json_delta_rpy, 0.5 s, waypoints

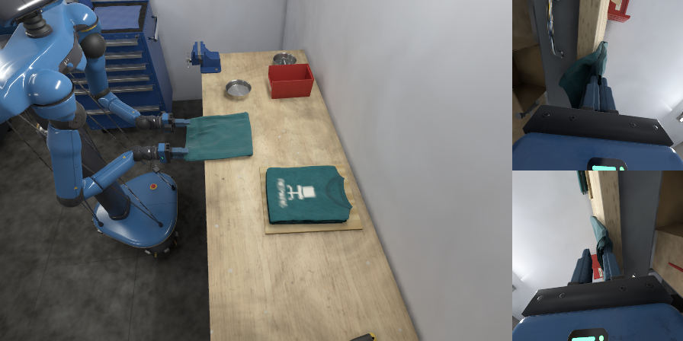R 415 -115 911, 100 -3 -9, -9 1 -100, 23. L 423 95 904, 100 -3 -9, 9 0 100, 5. Base. Camera 597 -1021 1991, 10 57 -81, 99 -14 3

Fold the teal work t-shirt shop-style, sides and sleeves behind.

{"right": {"position": {"x": -1.7, "y": -8.3, "z": -0.1}}, "left": {"grip": 0.00}, "base": {"forward": 0.1, "left": 0.0, "turn_left": 0.0}}
